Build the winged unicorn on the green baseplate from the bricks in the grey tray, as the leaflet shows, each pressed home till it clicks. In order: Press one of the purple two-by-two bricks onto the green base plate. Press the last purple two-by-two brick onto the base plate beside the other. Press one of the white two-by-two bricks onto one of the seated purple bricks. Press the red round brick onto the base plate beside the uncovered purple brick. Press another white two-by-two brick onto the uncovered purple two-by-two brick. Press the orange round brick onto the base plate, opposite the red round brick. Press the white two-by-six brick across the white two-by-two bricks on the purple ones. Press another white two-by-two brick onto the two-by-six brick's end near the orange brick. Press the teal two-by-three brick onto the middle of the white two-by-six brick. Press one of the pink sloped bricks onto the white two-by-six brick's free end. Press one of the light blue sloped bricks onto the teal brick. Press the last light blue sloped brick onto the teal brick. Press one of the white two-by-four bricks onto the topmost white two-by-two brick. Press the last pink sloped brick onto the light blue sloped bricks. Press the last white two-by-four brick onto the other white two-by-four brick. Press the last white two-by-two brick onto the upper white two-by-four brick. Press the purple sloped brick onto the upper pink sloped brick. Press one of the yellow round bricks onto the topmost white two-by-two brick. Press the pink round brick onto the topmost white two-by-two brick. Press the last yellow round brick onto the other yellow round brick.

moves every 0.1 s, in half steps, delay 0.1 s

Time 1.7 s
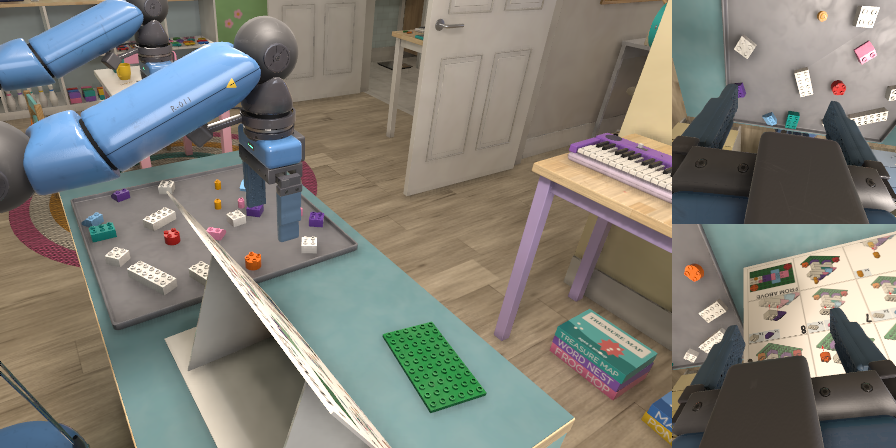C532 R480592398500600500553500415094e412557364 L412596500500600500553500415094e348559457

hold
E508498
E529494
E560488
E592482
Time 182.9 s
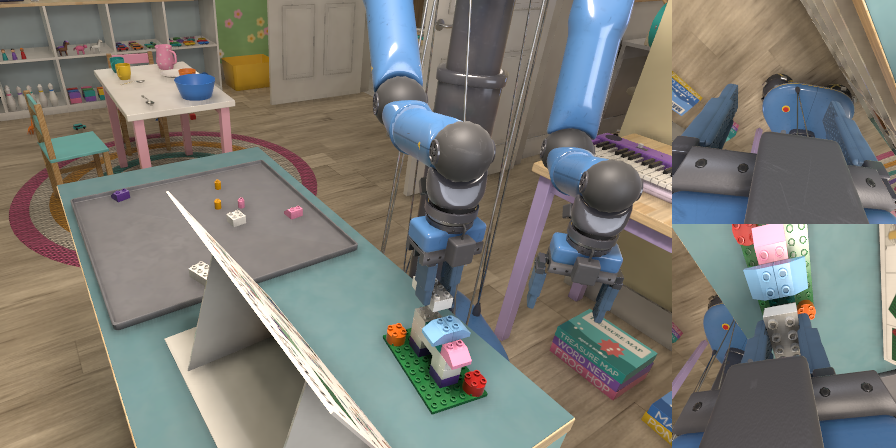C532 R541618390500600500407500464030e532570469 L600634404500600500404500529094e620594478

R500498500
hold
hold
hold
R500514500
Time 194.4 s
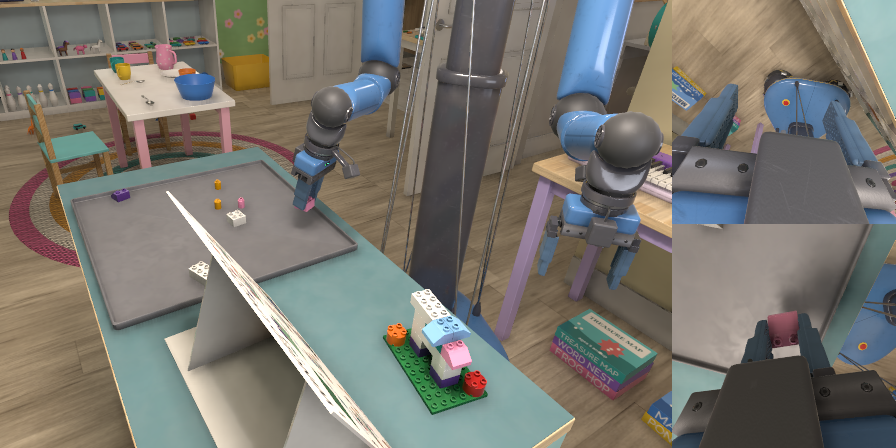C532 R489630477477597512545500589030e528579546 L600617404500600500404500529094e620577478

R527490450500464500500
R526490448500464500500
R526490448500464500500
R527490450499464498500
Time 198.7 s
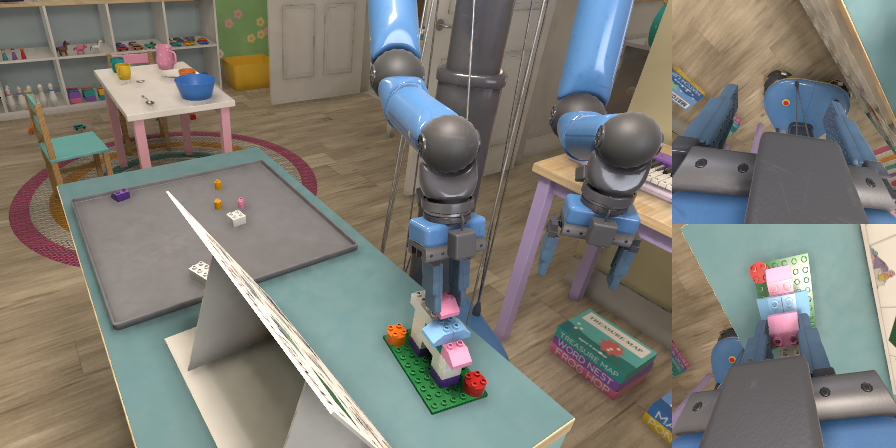C532 R543616383509597476407500464030e530560477 L600617404500600500404500529094e621577478

R500510500
R500510500
R500510500
R500510500
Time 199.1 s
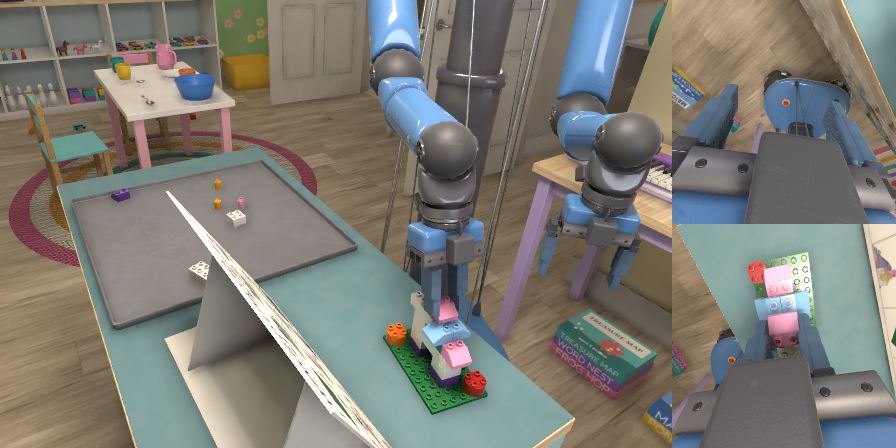C532 R543619383509597476407500464030e530560477 L600617404500600500404500529094e621577478

R500514500
R500520500
hold
hold
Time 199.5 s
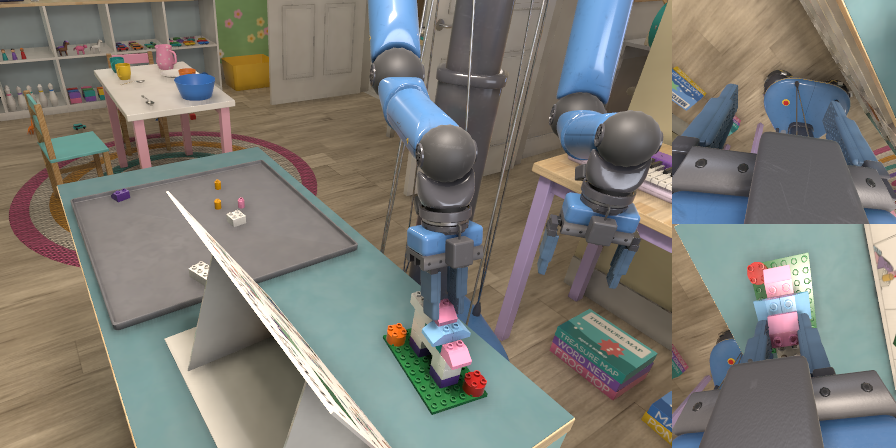C532 R543620383509597476407500464030e530559477 L600617404500600500404500529094e620577479

R501508502
R501502502500500500510
R500500500500500500509
hold
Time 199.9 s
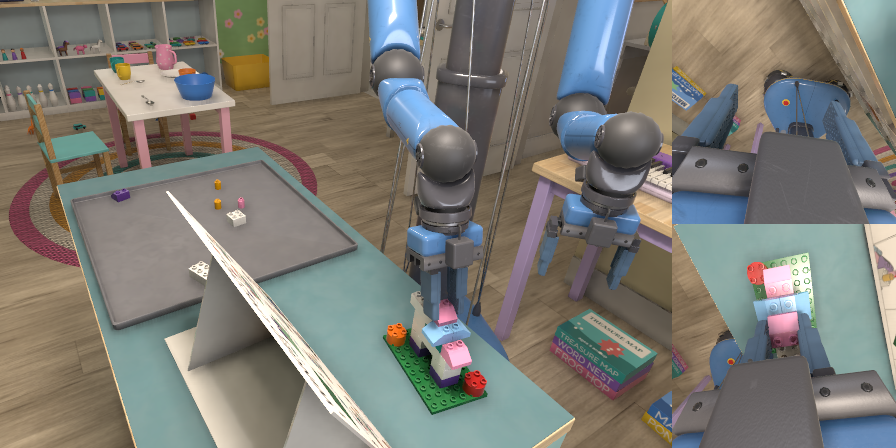C532 R543620383509597476407500464030e530560477 L600617404500600500404500529094e621577479

R501500502
hold
hold
R500496500
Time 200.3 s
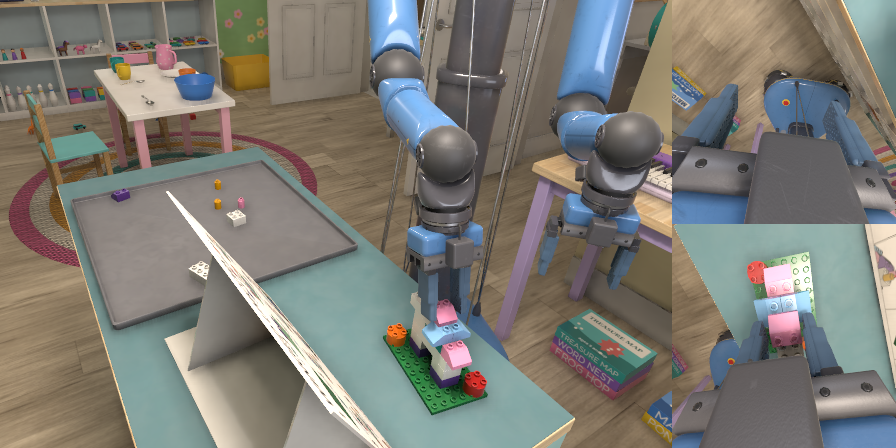C532 R543620383509597476407500464039e530560477 L600617404500600500404500529094e621577478

R500478500
R497456503
R488442522503496501500
R473442545505490502508
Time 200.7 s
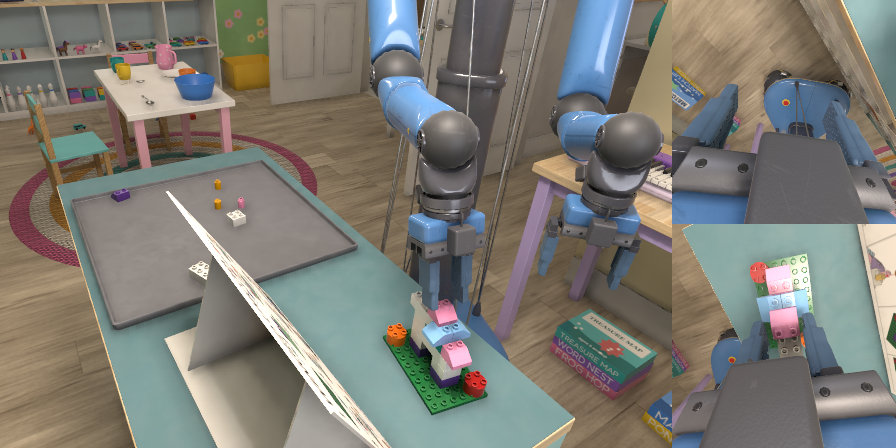C532 R542611385509597476407500463039e529561479 L600617403500600500404500529094e621577478

R456460567505488502500
R443484582505488502500
R435502585507488501500
R430510583508488503500
